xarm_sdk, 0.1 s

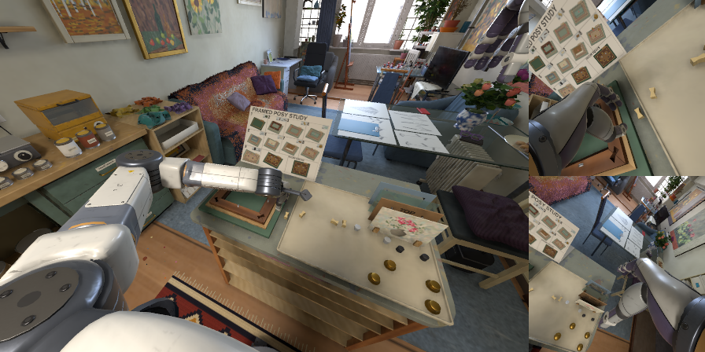R 591 -161 543, 0 0 -100, 100 0 0, 96, tips 15 -12 123, 21 106 124, 4 106 125, -13 107 122, -28 104 102. L 547 159 78, 0 0 -100, -100 -5 0, 35, tips 15 -22 124, 24 -72 125, 6 -72 125, -10 -40 66, -21 -39 60. Base. Head 25 41. Camera 127 35 599, 68 32 -66, 42 -91 0
right.set_servo_cartesian([591.2, -161.4, 542.9, -180.0, 0.0, 90.0])
right.set_gripper_position(850)
right.move_thumb(14.9, -12.0, 123.1)
right.move_index(21.1, 105.6, 124.2)
right.move_middle(3.9, 106.3, 125.3)
right.move_ring(-12.6, 106.7, 121.6)
right.move_little(-28.1, 104.4, 102.2)
left.set_servo_cartesian([546.7, 159.0, 78.1, 179.8, 0.0, -86.9])
left.set_gripper_position(308)
left.move_thumb(15.0, -22.3, 123.9)
left.move_index(24.3, -72.1, 125.2)
left.move_middle(6.4, -72.1, 124.9)
left.move_ring(-10.0, -40.1, 66.4)
left.move_little(-21.5, -39.0, 59.8)
base.move(0.0, 0.0, 0.0)
head.move(24.8, 41.3)

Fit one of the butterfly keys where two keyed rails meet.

right.set_servo_cartesian([590.9, -160.8, 543.1, -180.0, 0.0, 90.0])
left.set_servo_cartesian([555.2, 137.5, 62.1, 180.3, 0.1, -86.6])
left.set_gripper_position(322)
left.move_thumb(15.1, -21.1, 124.0)
left.move_index(24.4, -72.4, 125.2)
left.move_middle(6.4, -72.5, 124.9)
left.move_ring(-10.1, -40.2, 66.7)
left.move_little(-21.4, -39.2, 59.3)
base.move(-0.1, 0.0, 0.0)
